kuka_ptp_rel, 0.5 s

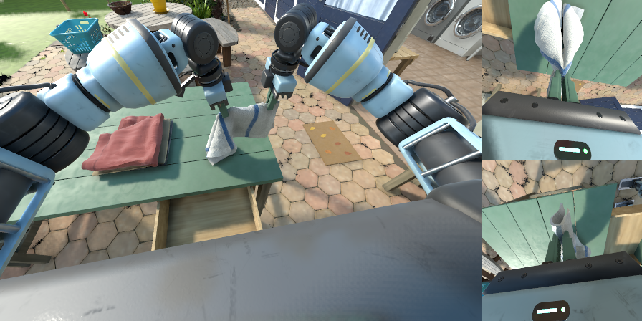R joints 100 31 -62 85 73 -101 -45, 591 -183 1017, 14 8 -99, -99 -5 -14, 6. L joints 110 7 -77 71 82 -86 -25, 582 -34 1017, 14 -22 -97, 99 6 13, 5. Torso joints 439. Base. Head -10 55. Camera 167 -13 1340, 57 -10 -82, -17 -98 0

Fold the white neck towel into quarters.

R: PTP_REL {A1 -3.43, A2 4.89, A3 0.47, A4 0.78, A5 -0.34, A6 2.57, A7 -4.18}
R: GRIP(7.1)
L: PTP_REL {A1 -3.31, A2 -4.62, A3 0.06, A4 -4.92, A5 -1.62, A6 4.42, A7 -0.77}
L: GRIP(4.0)
